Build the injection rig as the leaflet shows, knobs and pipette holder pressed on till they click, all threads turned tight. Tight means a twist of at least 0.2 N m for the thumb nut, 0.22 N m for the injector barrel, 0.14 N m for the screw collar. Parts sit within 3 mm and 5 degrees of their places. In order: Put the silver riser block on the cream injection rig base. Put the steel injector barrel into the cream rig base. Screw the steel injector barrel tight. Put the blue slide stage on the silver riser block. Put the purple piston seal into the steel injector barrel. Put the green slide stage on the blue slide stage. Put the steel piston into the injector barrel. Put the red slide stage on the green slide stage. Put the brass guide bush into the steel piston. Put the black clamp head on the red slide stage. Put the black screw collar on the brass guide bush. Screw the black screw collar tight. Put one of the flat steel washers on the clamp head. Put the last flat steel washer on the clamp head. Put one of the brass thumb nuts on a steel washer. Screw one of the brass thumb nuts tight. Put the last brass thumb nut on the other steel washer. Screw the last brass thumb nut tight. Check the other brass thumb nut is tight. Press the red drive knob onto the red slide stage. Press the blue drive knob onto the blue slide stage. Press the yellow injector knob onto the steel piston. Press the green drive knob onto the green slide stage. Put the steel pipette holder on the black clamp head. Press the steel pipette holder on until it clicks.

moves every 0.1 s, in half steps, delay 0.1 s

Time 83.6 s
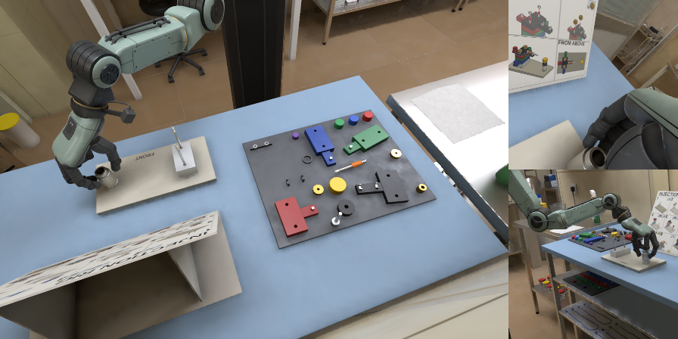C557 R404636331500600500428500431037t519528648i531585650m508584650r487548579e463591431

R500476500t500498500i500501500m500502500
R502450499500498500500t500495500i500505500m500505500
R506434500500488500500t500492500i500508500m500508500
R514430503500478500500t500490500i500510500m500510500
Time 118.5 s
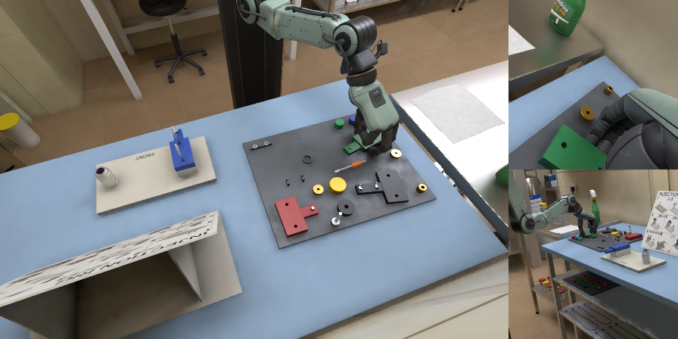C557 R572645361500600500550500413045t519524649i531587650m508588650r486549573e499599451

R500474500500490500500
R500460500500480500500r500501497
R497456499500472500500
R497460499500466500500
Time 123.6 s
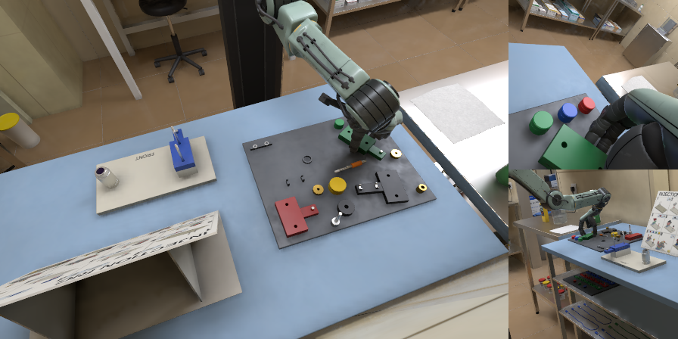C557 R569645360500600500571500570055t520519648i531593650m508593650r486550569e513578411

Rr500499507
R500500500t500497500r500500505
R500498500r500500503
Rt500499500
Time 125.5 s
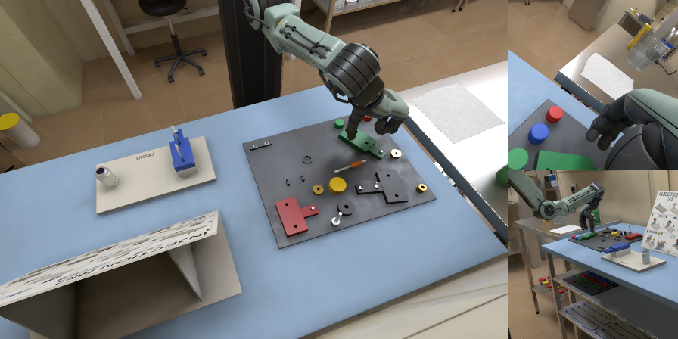C557 R568634360500600500597500525064t519515648i531598650m508598650r486549579e505589425

R500488500499536498500
R500488500500536500500
R501488502500534500500
R501488502500534500500
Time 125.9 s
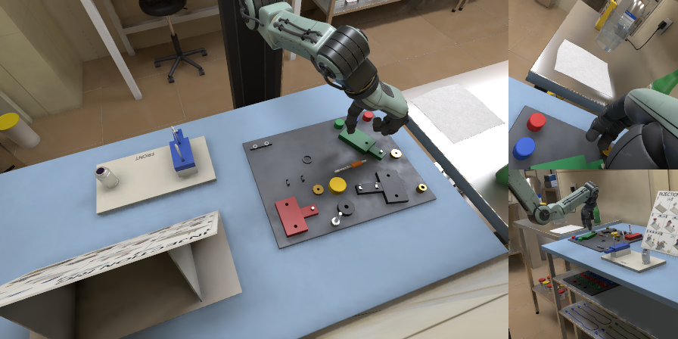C557 R569631359500600500600500496064t519515648i531598650m508598650r486549579e502593432

R500490500498536501500
R499488498498536501500
R500488500500536500500
R501488502500536500500
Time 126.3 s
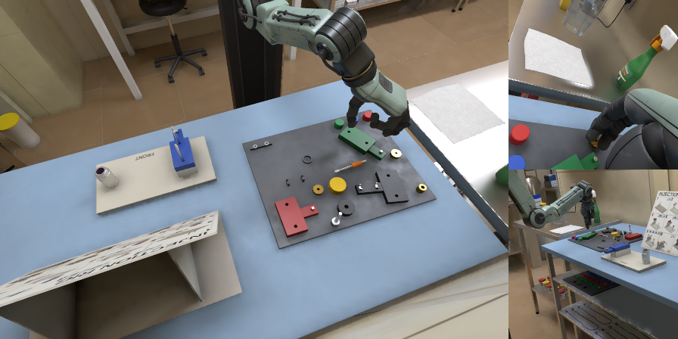C557 R569629359500600500595500469064t519515648i531598650m508598650r486549579e501595439

R500488500500536500500
R500488500500536500500
R502488499498536501500
R502488499498534501500
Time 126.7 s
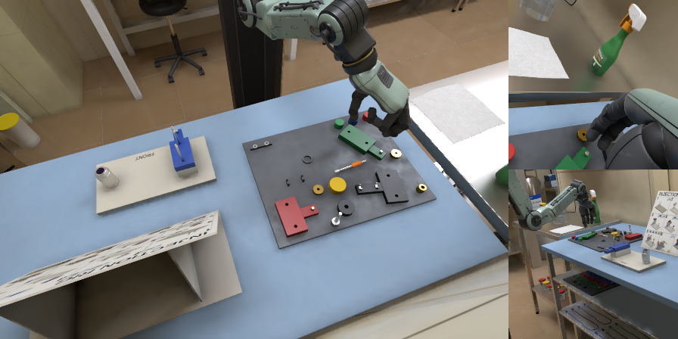C557 R569626359501600500582500443064t519515648i531598650m508598650r486549579e500597443

R500488500500534500500
R499488498500536500500
R502488499500536500500
R502486499501536502500
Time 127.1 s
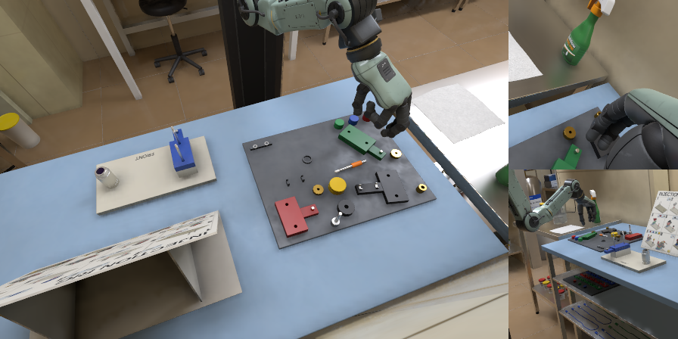C557 R569623359501600500563500423064t519515648i531598650m508598650r486549579e501598446

R502488499501536502500
R502488499500536500500
R501488497498536501500
R502492495498534501500
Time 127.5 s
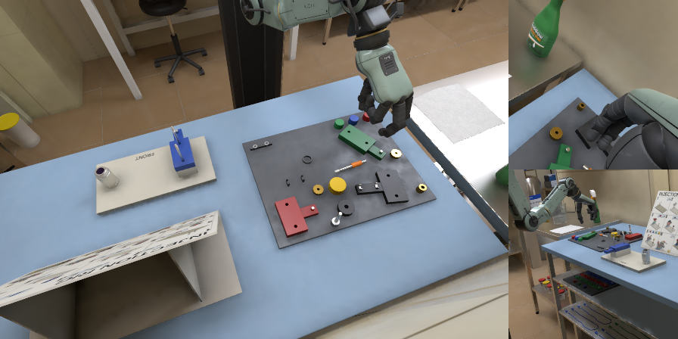C557 R569620359501600500539500408064t519515648i531598650m508598650r486549579e504597447

R505498496501534502500
R503506497501536502500
R503510497500536500500
R502512499500536500500
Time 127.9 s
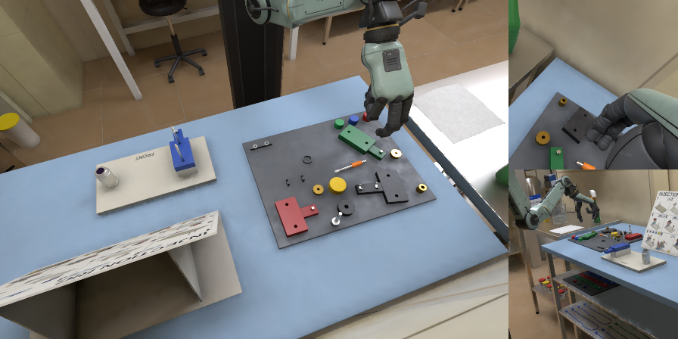C557 R570621358500600500512500401064t519515648i531598650m508598650r486549579e508596446

R500512500501536502500
R502512499501536502500
R502512499500536500500
R502512499500534500500
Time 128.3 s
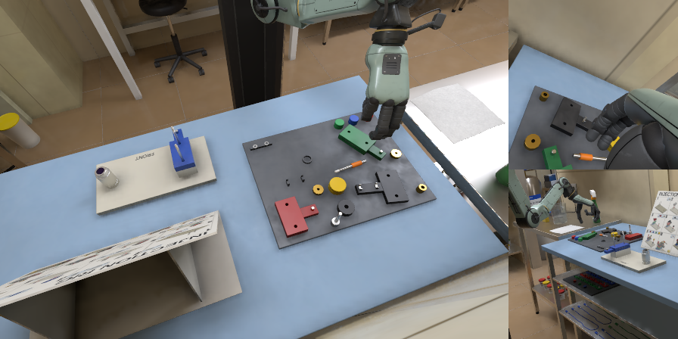C557 R570623358501600500483500401064t519515648i531598650m508598650r486549579e512594444

R500512500501534502500
R500512500501536502500
R500512500500536500500
R499512498498536501500
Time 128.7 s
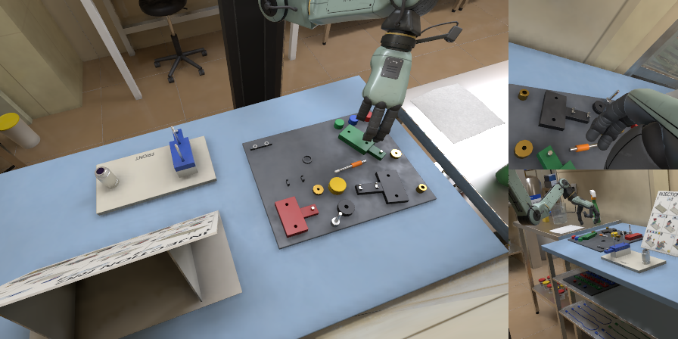C557 R570626358501600500457501410064t519515648i531598650m508598650r486549579e518592441

R500512500501536502500
R502510499500536500500
R500510500500532500500
R500508500501520502500
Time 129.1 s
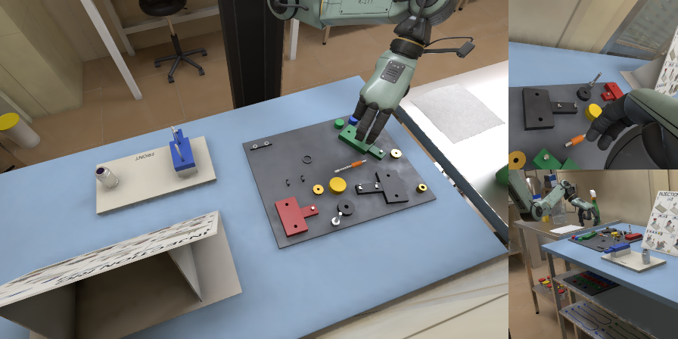C557 R570629357501600500433500426064t519515648i531598650m508598650r486549579e523588438

R500502500
hold
hold
R498524501
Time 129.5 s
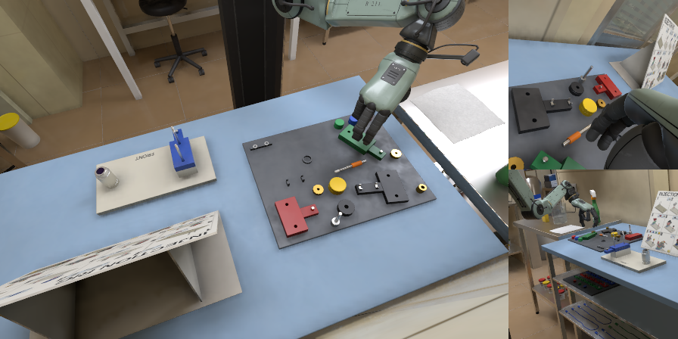C557 R570629357500600500429500430064t519515648i531598650m508598650r486549579e524588437

R498548501
R498554501
R500548500
R500538500
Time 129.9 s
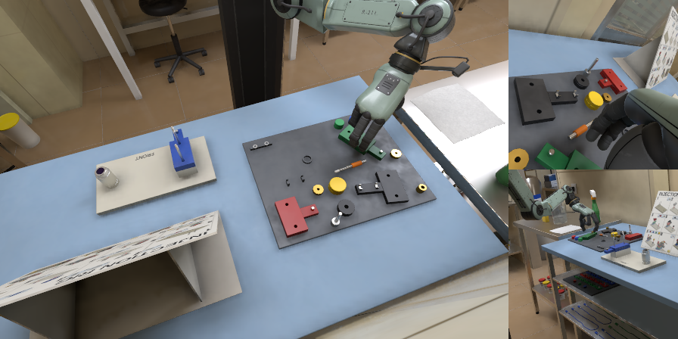C557 R570639358499600500429500429064t519515648i531598650m508598650r486549579e523588438

R501528502
R501516502
R500504500
hold
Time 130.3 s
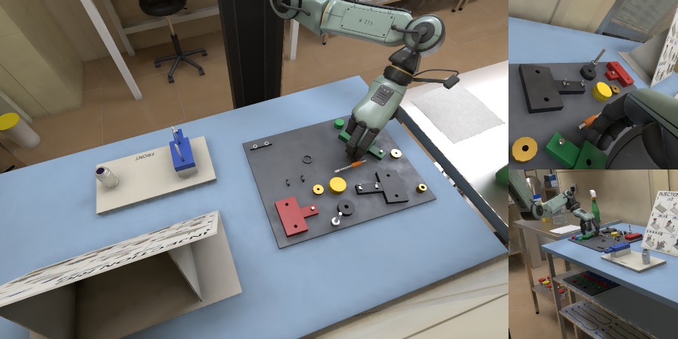C557 R570644358500600500429500429064t519515648i531598650m508598650r486549579e523589438

hold
Rt500502500i500498500m500498500
Rt500506500i500495500m500495500
Ri500495500
Rt500505500i500495500m500495500
Rt500504500i500495500m500495500
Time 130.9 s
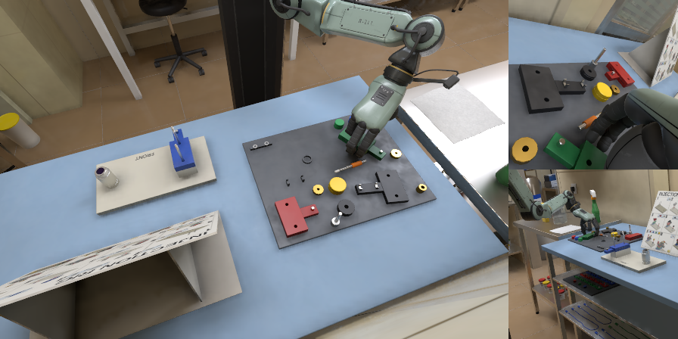C557 R570644358500600500429500429054t520520648i531593650m508593650r486549579e523589438

Ri500495500m500495500
Rt500503500i500495500m500495500
Rt500498500i500499500m500499500
Rt500508499i499496499m500497499r500500499
Rt501517497i499492498m499493498r500500496
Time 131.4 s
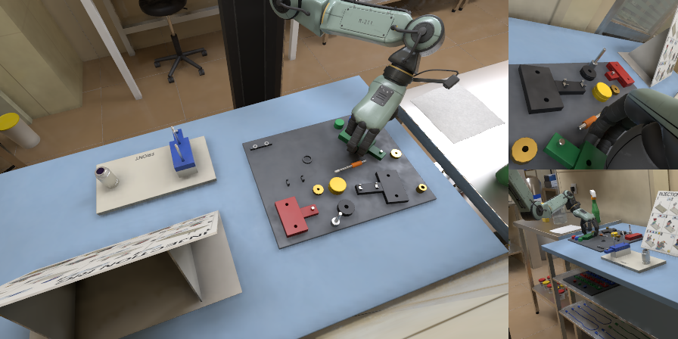C557 R570644358500600500429500429048t520522649i531588650m508588650r486549579e523589438

Rt502524495i499489498m499490497
Ri499489498m499490497r500500496
Rt502523495i499488498m500488497r500500497
Rr500500497
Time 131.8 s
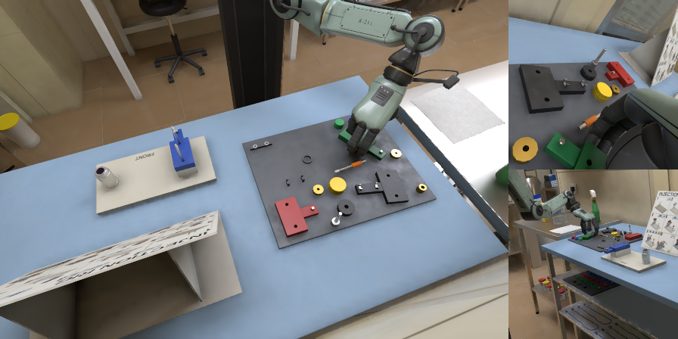C557 R570645358500600500429500429044t519524648i531587650m508588650r486549574e523589438

Rr500501497
R500496500r500501497
R496478500
R486458497499502498500r500501497
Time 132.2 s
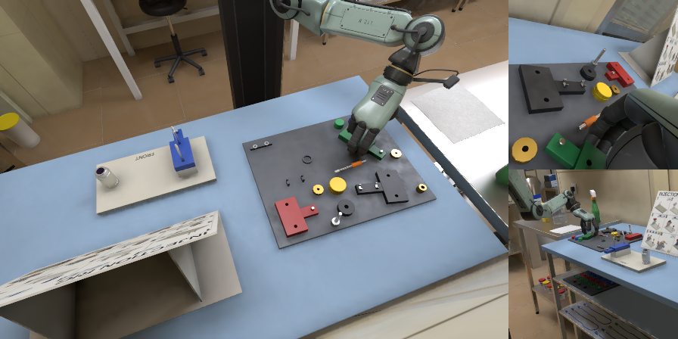C557 R570643358500600500429500429044t520524648i531587650m508587650r486550570e523589438

R463448494500506500500
R438446491500510500500
R419450488500510500500r500501499
R412456487501510502500
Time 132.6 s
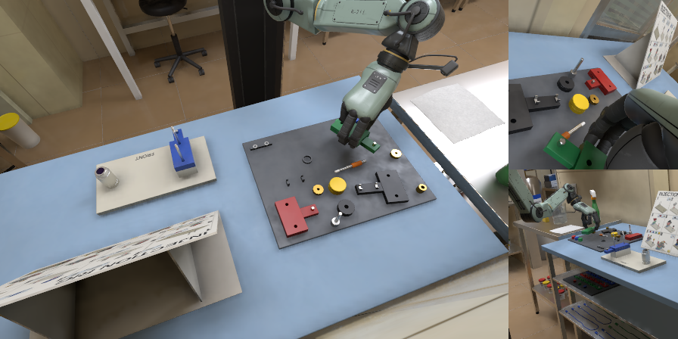C557 R557631356501600499425500434044t520524648i531587650m508587650r486551568e517591439

R408460486501510502500
R406462487501510502500
R406466487501512502500
R405468485501512502500
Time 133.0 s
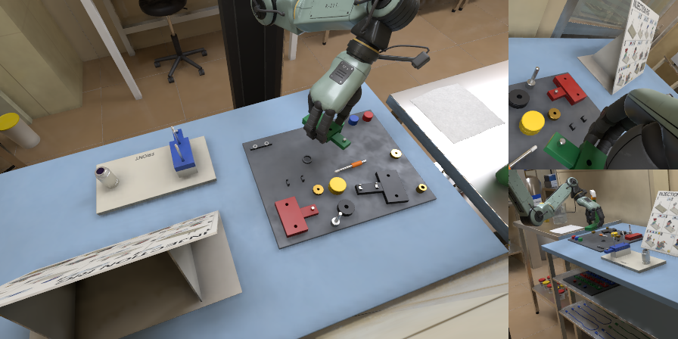C557 R536623353501600500420500440044t520524648i531587650m508587650r486551568e508594439

R405468485501512502500
R405470485500510500500
R403472486500510500500
R403474486501512502500
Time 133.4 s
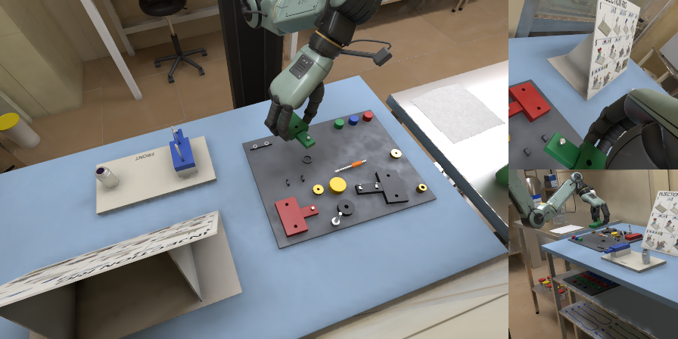C557 R515616350501600500415501447044t520524648i531587650m508587650r486551568e501595438

R402474484499512503500
R402476484499510503500
R403478486501510502500
R403478486501512502500
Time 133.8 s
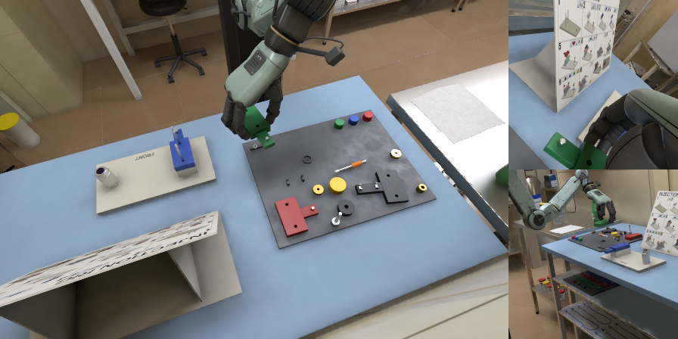C557 R493611346501600500411501454044t520524648i531587650m508587650r486551568e495595436

R402480484499512503500
R402482484499510503500
R403486486501510502500
R405492485501510502500
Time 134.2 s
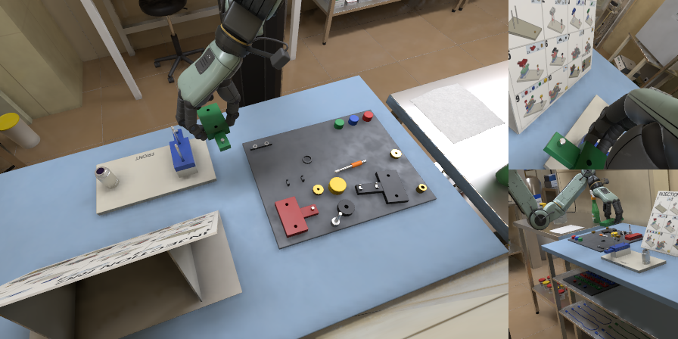C557 R471608343501600500408501462044t520524648i531587650m508587650r486551568e489594432

R412498487499510503500
R424504490498508501500
R445514493498506501500
R465522495499506503500
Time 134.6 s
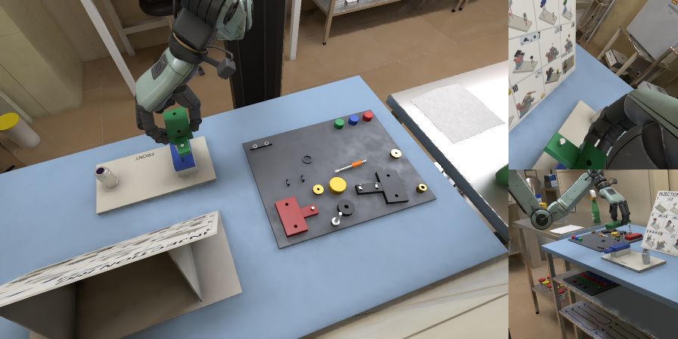C557 R454609340501600500406501467044t520524648i531587650m508587650r486551568e483593430

R484516498
hold
hold
hold
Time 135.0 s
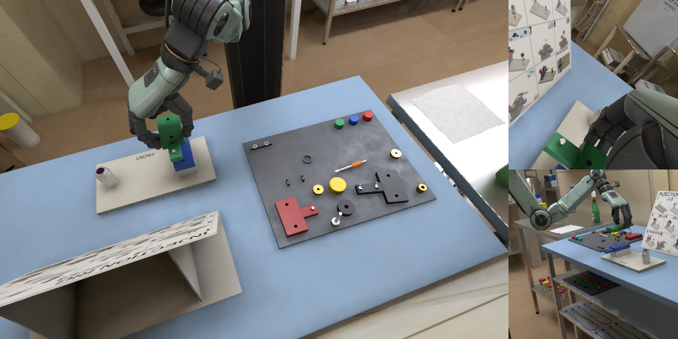C557 R452611340500600500405500469044t520524648i531587650m508587650r486551568e483594430

hold
R501506502
R501514502503498501500
R500514500
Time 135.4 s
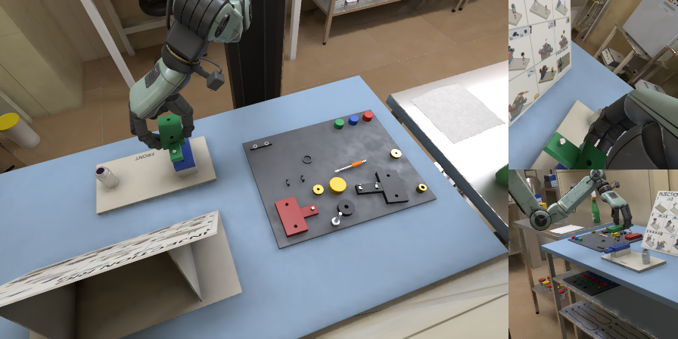C557 R452613340500600501405500468044t520524648i531587650m508587650r486551568e483594431

R500510500
R500510500
R500508500
R500504500
